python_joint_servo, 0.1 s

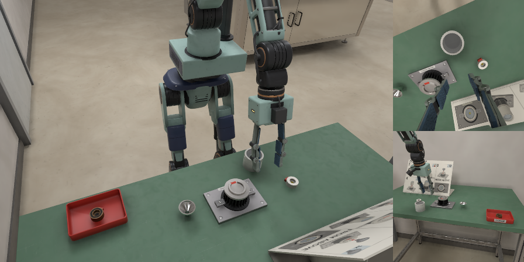R joints 1 31 1 108 -2 24 2, 586 -10 965, 30 -1 -95, 3 100 0, 55. Torso joints 410. Base. Camera 1011 -373 1506, -72 26 -65, 32 95 3
arm.servo_j([0.025, 0.549, 0.014, 1.878, -0.036, 0.410, 0.043])
arm.gripper.move(0.055)
torso.move(0.410)
base.move(0.000, 0.000, 0.000)

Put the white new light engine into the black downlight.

arm.servo_j([-0.051, 0.583, 0.028, 1.868, -0.050, 0.382, 0.065])
arm.gripper.move(0.054)
